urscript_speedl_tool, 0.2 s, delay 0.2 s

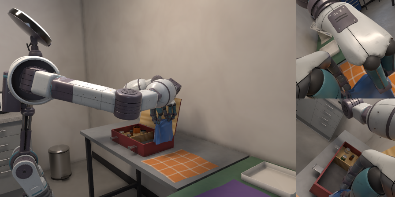R 43 422 1502, 0 100 0, -63 0 78, 0, tips 21 45 152, 29 65 154, 6 66 154. L 119 421 1563, -1 100 0, -61 -1 79, 0, tips 22 -48 152, 29 -68 154, 6 -65 153. Base. Camera 1493, 0 18 98, 100 3 0

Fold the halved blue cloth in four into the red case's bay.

speedl(in_tool([-0.005, 0.123, 0.117, 0.00, 0.00, 0.00]), a=5) # right
rq_move(255) # right
set_thumb([0.000, 0.000, 0.000]) # right
set_index([0.000, 0.000, 0.000]) # right
set_middle([0.000, 0.000, 0.000]) # right
speedl(in_tool([-0.003, 0.120, 0.120, 0.00, 0.00, 0.00]), a=5) # left
rq_move(255) # left
set_thumb([0.000, 0.000, 0.000]) # left
set_index([0.000, 0.000, 0.000]) # left
set_middle([0.000, 0.000, 0.000]) # left
set_base([0.000, 0.000, 0.00])
